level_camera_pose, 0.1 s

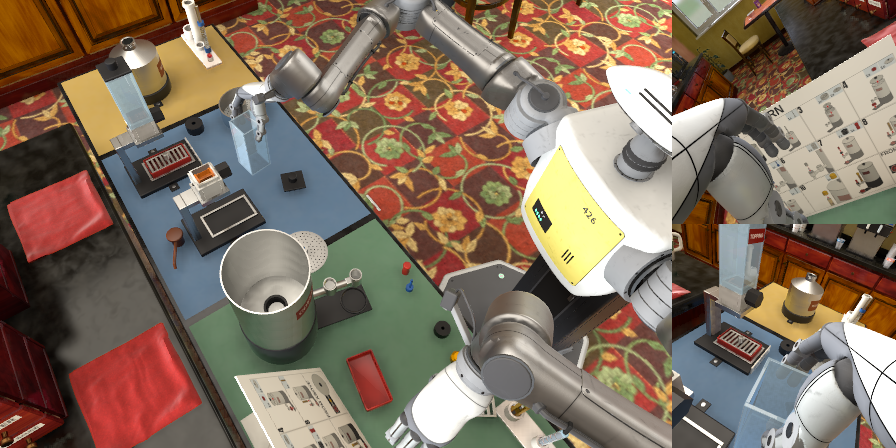R -213 845 801, -23 95 -21, -67 0 74, 56, tips 13 14 134, 25 86 135, 7 86 135, -11 46 60. L 122 742 125, 0 100 0, 73 0 69, 72, tips 11 -7 134, 25 -95 135, 7 -95 135, -11 -43 71. Base. Camera 1076, 0 85 53, 100 0 0
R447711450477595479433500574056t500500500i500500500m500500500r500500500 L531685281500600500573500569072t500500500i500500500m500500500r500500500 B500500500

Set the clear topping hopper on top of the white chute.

R446697450476595480436500577040t501516498i499493499m500493499r500501499
